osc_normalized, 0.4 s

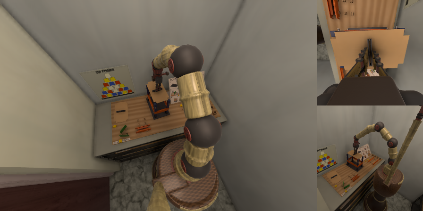R 669 13 311, 5 0 -100, 99 10 5, 12. Base. Camera 47 174 1053, 51 -14 -85, -26 -96 0

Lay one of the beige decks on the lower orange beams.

[-0.017, 0.001, -0.079, 0.008, -0.015, 0.000, 1.00, 0.000, 0.000, 0.000]
